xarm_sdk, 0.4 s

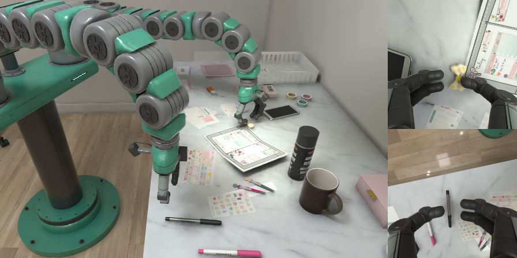R 809 -313 844, 0 0 -100, -29 96 0, 26, tips 0 -22 130, 12 21 131, -12 21 130. L 898 178 766, 15 -1 -99, -50 -86 -7, 28, tips 0 23 130, 12 -22 131, -12 -22 131. Camera 1047 -738 1364, -31 76 -58, 92 38 1
right.set_servo_cartesian([809.2, -313.5, 843.9, -179.9, 0.0, -163.4])
right.set_gripper_position(175)
right.move_thumb(0.0, -21.9, 129.7)
right.move_index(11.5, 21.0, 130.7)
right.move_middle(-11.5, 21.1, 130.4)
left.set_servo_cartesian([897.6, 178.4, 765.8, -176.2, -7.6, -30.7])
left.set_gripper_position(190)
left.move_thumb(0.0, 23.3, 129.7)
left.move_index(11.5, -22.2, 131.0)
left.move_middle(-11.5, -21.8, 130.8)

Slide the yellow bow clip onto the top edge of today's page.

right.set_servo_cartesian([809.1, -313.8, 844.0, -179.9, 0.0, -163.4])
right.move_thumb(0.0, -22.7, 129.8)
right.move_index(11.5, 21.2, 130.6)
right.move_middle(-11.5, 21.2, 130.3)
left.set_servo_cartesian([905.4, 183.8, 765.8, -175.3, -8.9, -30.8])
left.move_thumb(0.0, 23.4, 129.8)
left.move_index(11.5, -22.5, 130.9)
left.move_middle(-11.5, -21.7, 130.9)
